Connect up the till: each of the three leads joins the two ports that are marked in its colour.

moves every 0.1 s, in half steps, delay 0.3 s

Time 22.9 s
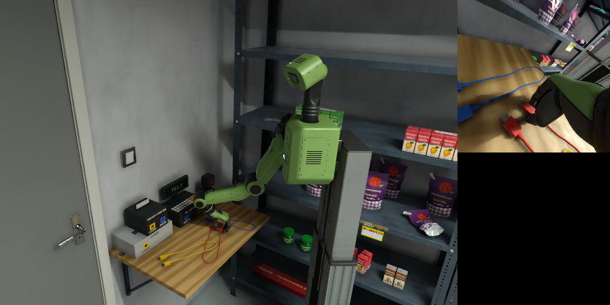C522 R495759626500600505599499510016t515530625i521562626m504560625r488560622e535685611

R502484500501498504500t502524492i499488496m500496497
R502474500503496519500t503526490i499486495m500493496
R504468499505494528500i499485495
R506464501505492530500t503521493i499485495m501494498
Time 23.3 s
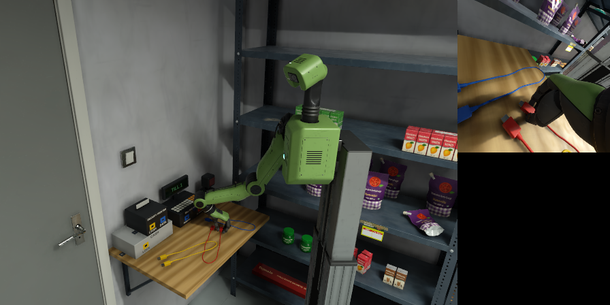C522 R495759626500600505599499511015t515530625i521561626m504558626r488554622e536685611

R504464501503492528500t502517495i499487496m501496499
R504464501504492526500
R502470499503494519500t503518494i499486495m500495498r500498499
R502482499t503517495i498487496
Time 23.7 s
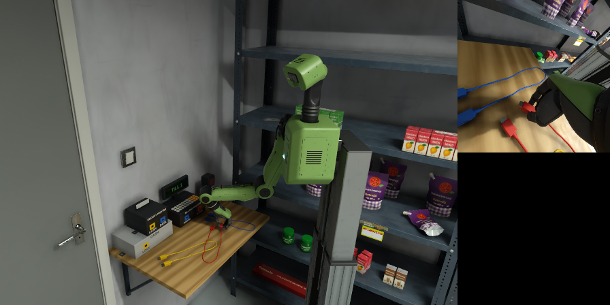C522 R495753626484598507598515515010t514534624i522561626m504557625r487554622e548690612

hold
R498500500500500500500
hold
B501500504
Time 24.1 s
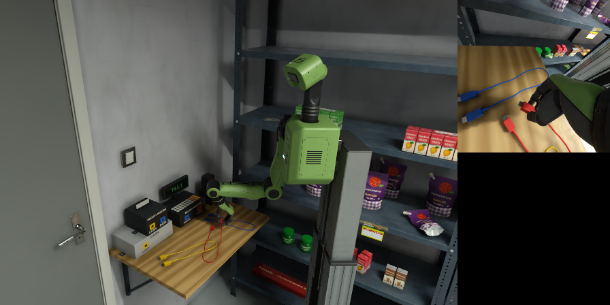C522 R495747626471595508594527519010t514534624i522561626m504557625r487554622e557692613

B506500516
B512500531
B515500537
B511500529
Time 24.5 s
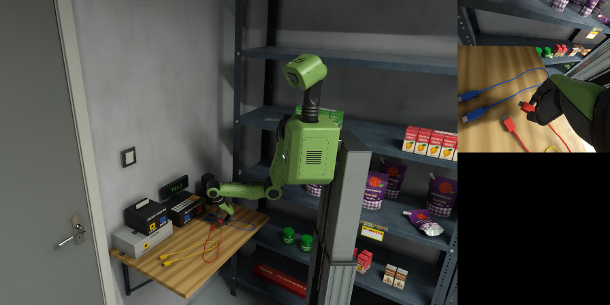C522 R495747626471595508594527519010t514534625i521562627m503557625r487553622e556692613

hold
hold
hold
hold
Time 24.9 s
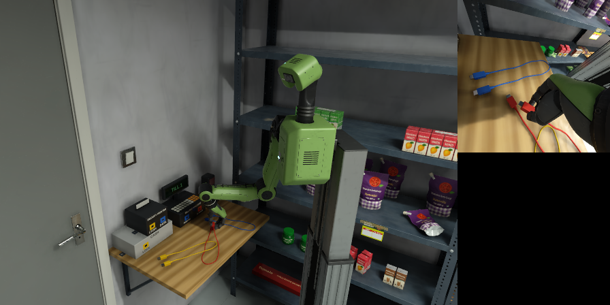C522 R485747618470595506592527526010t514534625i521562627m503556625r487553622e547692610

hold
hold
hold
hold
